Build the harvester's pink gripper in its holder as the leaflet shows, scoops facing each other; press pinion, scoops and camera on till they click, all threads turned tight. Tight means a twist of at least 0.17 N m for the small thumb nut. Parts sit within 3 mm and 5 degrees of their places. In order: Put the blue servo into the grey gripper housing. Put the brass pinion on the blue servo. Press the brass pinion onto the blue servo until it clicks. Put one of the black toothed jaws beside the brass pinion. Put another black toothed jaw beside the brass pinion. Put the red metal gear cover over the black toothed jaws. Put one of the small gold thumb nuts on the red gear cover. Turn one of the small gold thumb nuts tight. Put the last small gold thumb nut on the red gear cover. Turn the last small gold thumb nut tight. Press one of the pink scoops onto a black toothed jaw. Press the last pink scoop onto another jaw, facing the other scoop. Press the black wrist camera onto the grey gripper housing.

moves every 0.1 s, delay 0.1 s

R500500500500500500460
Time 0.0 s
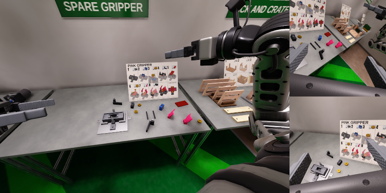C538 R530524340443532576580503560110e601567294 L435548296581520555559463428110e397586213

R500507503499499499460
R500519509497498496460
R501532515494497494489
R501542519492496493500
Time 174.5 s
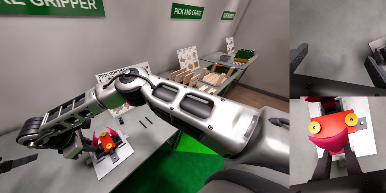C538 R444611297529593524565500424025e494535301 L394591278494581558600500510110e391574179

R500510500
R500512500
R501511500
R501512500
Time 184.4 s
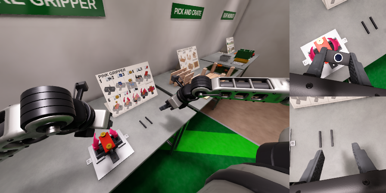C538 R527591341458581541570500571054e614535289 L463577302500586550600500499041e400560253

L502501491499482500500e505477514
L502501492499481500500e508475515
L502505493500481500500e510477514
L502511493500481500500e509481512
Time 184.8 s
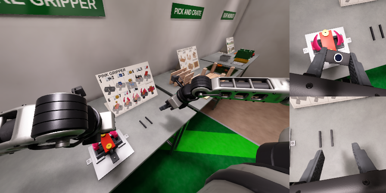C538 R527591341458581541570499571054e614535289 L464578297487587548596500526041e402549259

L502521493500481499500e510487510
L502531493500482499500e513490510
L502540494500485500500e511494509
L501545496500488500500e510495508
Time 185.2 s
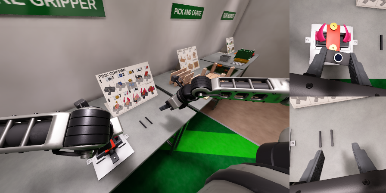C538 R527591341459581541570500571054e614535289 L464586294474586543586500552041e407543263

L501545497500492500500e510504506
L501544498499495499500e507516502
L501542498
L500539499500499500500
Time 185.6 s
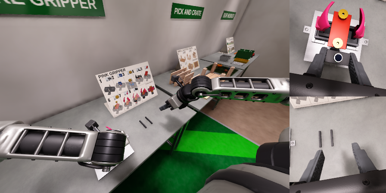C538 R527591341458581541570500571054e614535289 L465605293468586539578500563041e411545266

L500535499
L500529499
L500517500
L500506500
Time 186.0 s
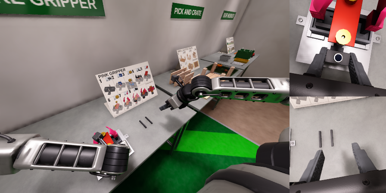C538 R527591341458581541570500571054e614535289 L465620293468586539577500563041e413554265

hold
hold
L500502500
L500505501
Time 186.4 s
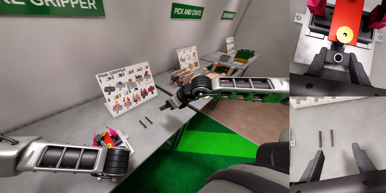C538 R527591341458581541570500571054e614535289 L465622293468586539577500563041e413554265

L500506501
L500506500
L500504500
hold
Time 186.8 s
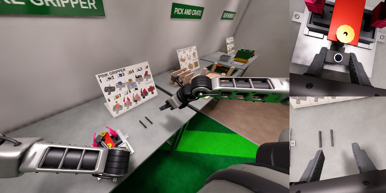C538 R527591341458581541570500571054e614535289 L465624293468586539577500563041e414556265

L500500500
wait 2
L500502500
L500504500500499500500
L500507500
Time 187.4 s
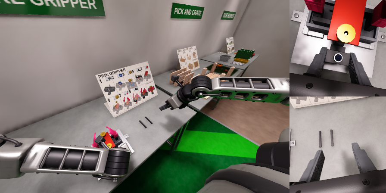C538 R527591341458581541570500571054e614535289 L465625293468586539577500563041e414556265

L499509501
L499512501
R500501501 L499514501
L499514501
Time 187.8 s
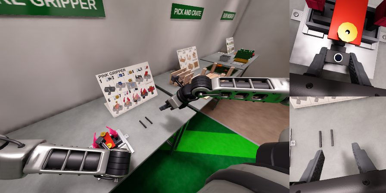C538 R527591341458581542570499571054e614535289 L464626293467586539577500564041e414557265

L499513501
L500506500
L500500500
L501497500
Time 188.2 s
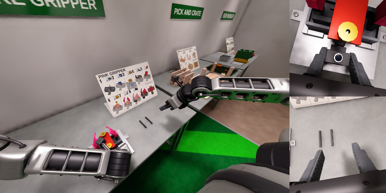C538 R527591341458581541570499571054e614535289 L464627293467586540577500564041e414558265

L501495500
Le499495501
L500497500
hold
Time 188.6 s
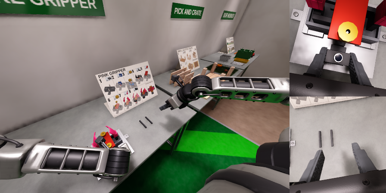C538 R527591341458581541570499571054e614535289 L465626293468587538577500564041e414556264

hold
L500500500
L500502500501500501510
L500502500501500501509
hold
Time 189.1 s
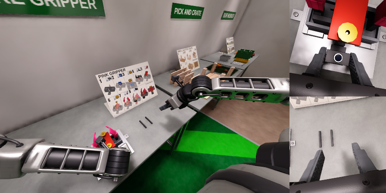C538 R527591341458581541570500571054e614535289 L465626293468587538577500564052e414557265

hold
hold
hold
L500485499
L500469498500500499512
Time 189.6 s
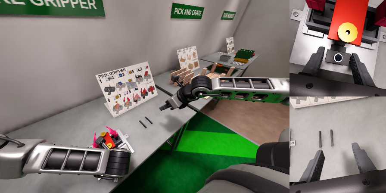C538 R527591341458581541570500571054e614535289 L465626293467586539577500564050e414557265

L496457492
L492453484500500499500e485471498
L489452477e486458499
L487455474e489453498
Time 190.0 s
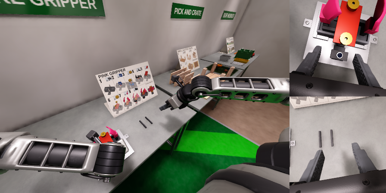C538 R527591341458581541570500571054e614535289 L463610289469587539577499564062e410548264

L488466477499500501500e492460496
L491478483e496475496
Re500499500 L495489492
L498497497500500501500
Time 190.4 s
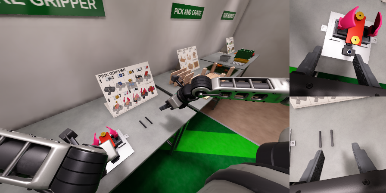C538 R527591341458581541570500571054e614535289 L459595280469587539577499563062e405533263

hold
hold
hold
hold
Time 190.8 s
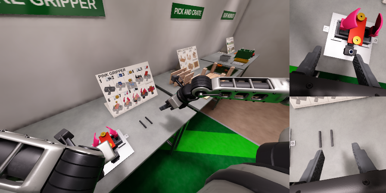C538 R527591341458581541570499571054e614535289 L458594279468586539577500563062e405532263

hold
hold
hold
hold
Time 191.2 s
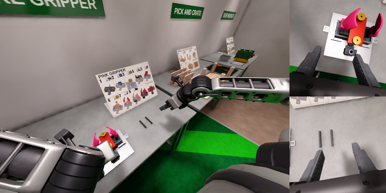C538 R527591341458581541570500571054e614535289 L458594279468586539577500563062e405532263

hold
hold
hold
hold
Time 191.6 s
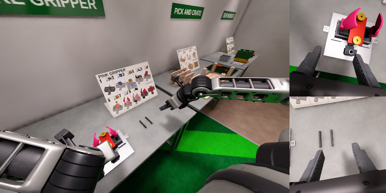C538 R527591341458581541570500571054e614535289 L458594279468586539577500564062e405532263

done
